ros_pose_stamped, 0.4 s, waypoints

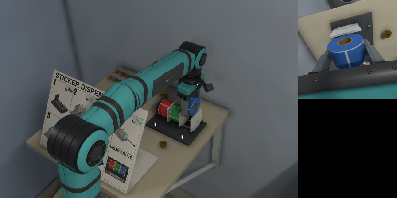R 671 -137 938, 0 0 -100, -97 24 0, 69. Base. Camera -402 -466 1946, 69 32 -65, 38 -92 -5
pose: {position: {x: 0.6709, y: -0.1366, z: 0.9378}, orientation: {x: 0.618, y: -0.786, z: -0.002, w: 0.001}}
gripper: {position: 0.0690}
base: {forward: 0.0000, left: 0.0000, turn_left: 0.000}

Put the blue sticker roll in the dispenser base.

pose: {position: {x: 0.6710, y: -0.1369, z: 0.8894}, orientation: {x: 0.618, y: -0.786, z: -0.002, w: 0.001}}
gripper: {position: 0.0589}
base: {forward: 0.0001, left: 0.0001, turn_left: 0.000}
